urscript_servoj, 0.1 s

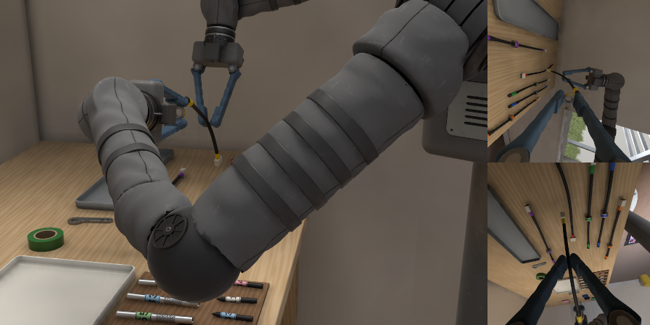R joints 95 20 -112 57 -72 85 70, 643 -86 939, -15 41 -90, -94 -35 0, 7. L joints 31 42 -32 103 119 -55 53, 576 88 1002, 33 -91 -24, 8 -23 97, 20. Camera -199 946 1295, 56 -76 -32, -81 -59 -1
servoj([1.6606, 0.3566, -1.9579, 0.9881, -1.2584, 1.4829, 1.2265]) # right
rq_move(241) # right
servoj([0.5429, 0.7340, -0.5519, 1.8013, 2.0703, -0.9547, 0.9299]) # left
rq_move(213) # left

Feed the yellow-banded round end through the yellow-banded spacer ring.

servoj([1.6967, 0.3298, -1.9903, 1.0277, -1.3069, 1.4534, 1.3003]) # right
rq_move(240) # right
rq_move(254) # left
